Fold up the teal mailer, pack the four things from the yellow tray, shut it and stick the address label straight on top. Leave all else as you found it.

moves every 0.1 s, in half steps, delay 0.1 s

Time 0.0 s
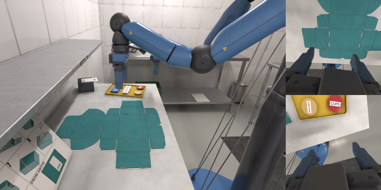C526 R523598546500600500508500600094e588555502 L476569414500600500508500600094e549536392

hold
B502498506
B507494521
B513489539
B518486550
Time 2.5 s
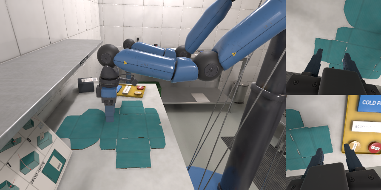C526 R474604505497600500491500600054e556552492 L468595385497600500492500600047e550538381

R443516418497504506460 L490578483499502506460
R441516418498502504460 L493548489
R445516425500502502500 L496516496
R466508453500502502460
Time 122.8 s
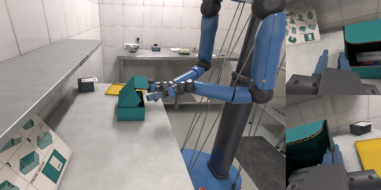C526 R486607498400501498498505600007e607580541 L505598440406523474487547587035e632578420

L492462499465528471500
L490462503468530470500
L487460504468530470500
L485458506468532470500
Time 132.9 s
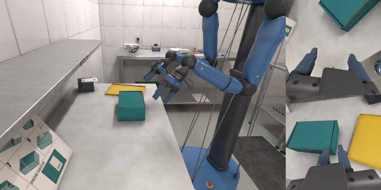C526 R503599508428562469465506593025e621577548 L520599435446582484564553555080e626580440

R430486550531474513500 L474478491515474493460
R416484558537470515500 L467476491516470491460
R415486557539470516500 L465480492516470491460
R415486555539470516500 L465478490516470491467
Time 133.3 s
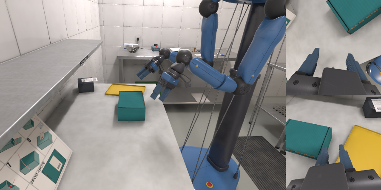C526 R490597516428562470451486586037e610579542 L516596433452586484557545569063e616578440

R417484556539470516500 L469476487517470493500
R419484557539470516500 L470476488517470493500
R420484555536470517500 L472476490516470491500
R419484557536470517500 L470476490516470491500
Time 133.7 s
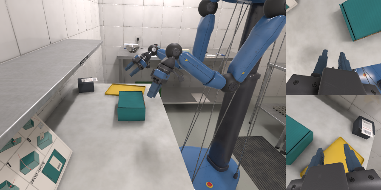C526 R471594528427562471437456564053e591580541 L508591431461591485541531586030e602574440

R418484558539470516500 L468478489518470491500
R417484556539470516500 L467478491517470493500
R418484554539470516500 L468476489515470493500
R420484555539470516500 L468476489516470491500
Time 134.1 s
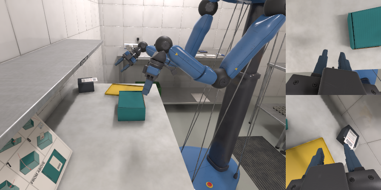C526 R453590541427561471432434532053e572577545 L501586428470595489521517596030e589568438

R420484555536470517500 L470476490518470491500
R420486555536472517500 L470478490517470493500
R418492548536474519500 L472480490515472493500
R409506525522484527500 L483486494510484495500
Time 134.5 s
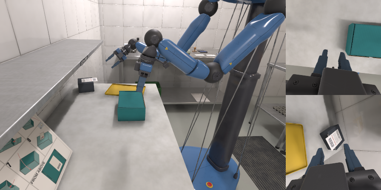C526 R434587553426560471438422496053e554569551 L494581426478597496498504600030e578560435

R408518508506494532500
R445514500501500522500
R485504499
hold
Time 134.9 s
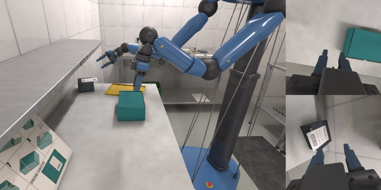C526 R417590557418549471454413484053e543561554 L491580425481598499491500600030e574557433

R504498499499500502500
hold
hold
hold
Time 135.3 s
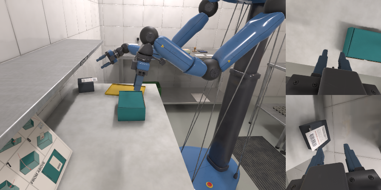C526 R417589557417548471455412484053e543562554 L492579425480598499491500600030e574557433

hold
R500498500 L499500502
R500498500
L499498502
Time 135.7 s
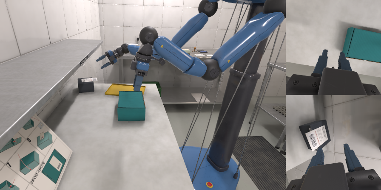C526 R417590557417548471455412484053e543562554 L491580425480598499491500600030e574557433

hold
hold
R500500500
R500504500 L502504501
R500514500e500516500 L502516501e502518501
